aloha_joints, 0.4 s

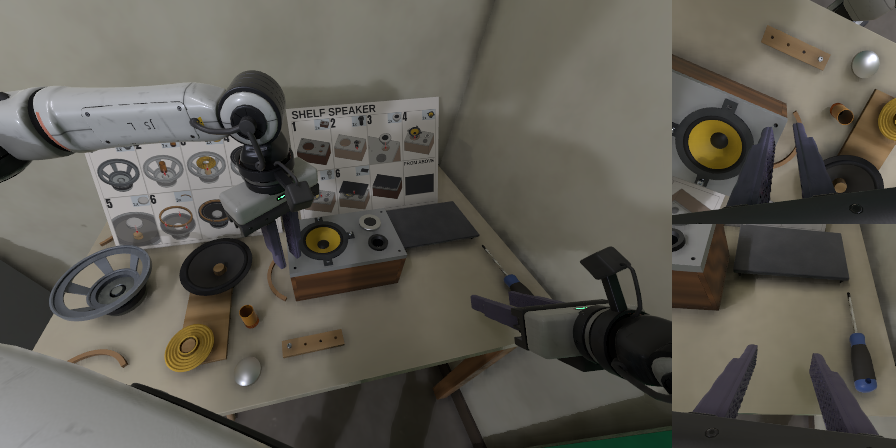R joints 13 40 -21 138 -145 87 23, 444 -175 113, 58 26 -77, 41 -91 0, 60. L joints 95 51 -89 120 -85 92 -49, 389 197 163, 1 0 -100, -88 47 0, 22. Torso joints 365. Base. Head 18 46. Camera 147 25 535, 66 22 -72, 31 -95 0
[1.654, 0.887, -1.557, 2.087, -1.492, 1.613, -0.860, 0.17, 0.225, 0.705, -0.361, 2.412, -2.523, 1.513, 0.409, 0.47, 0.365, 0.000, 0.000, 0.000, 0.318, 0.801]

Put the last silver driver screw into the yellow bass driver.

[1.623, 0.893, -1.571, 2.258, -1.516, 1.582, -0.409, 0.17, 0.225, 0.705, -0.361, 2.411, -2.523, 1.513, 0.409, 0.47, 0.365, 0.000, 0.000, 0.000, 0.317, 0.801]
